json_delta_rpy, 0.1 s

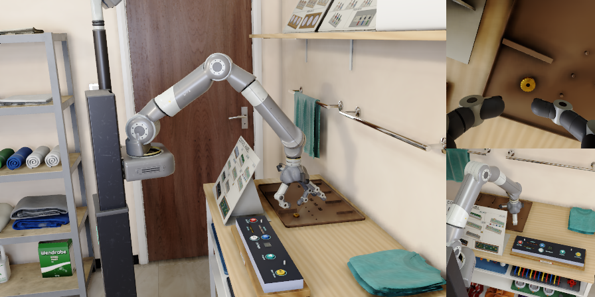R 597 -268 62, 3 0 -100, 99 15 3, 32, tips 0 -32 157, 30 125 157, 0 23 160, -30 125 157. Base. Camera -190 -1717 738, 31 92 -26, 94 -33 -4

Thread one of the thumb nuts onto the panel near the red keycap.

{"arm": {"position": {"x": 2.7, "y": 2.2, "z": -3.9}, "grip": 0.18, "thumb": {"thumb_x": 0.0, "thumb_y": 1.1, "thumb_z": 0.7}}}
